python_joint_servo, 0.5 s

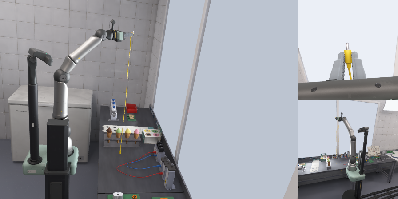R joints 104 -7 30 53 17 40 -9, 244 -416 984, 46 -89 6, -89 -46 0, 12. Torso joints 588. Base. Camera -1538 -220 1188, 92 -20 -35, -16 -98 13
arm.servo_j([1.812, -0.119, 0.523, 0.930, 0.303, 0.691, -0.163])
arm.gripper.move(0.012)
torso.move(0.588)
base.move(0.000, 0.000, 0.000)

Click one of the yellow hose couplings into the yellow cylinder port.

arm.servo_j([1.763, 0.039, 0.640, 0.845, -0.037, 0.573, 0.008])
arm.gripper.move(0.000)
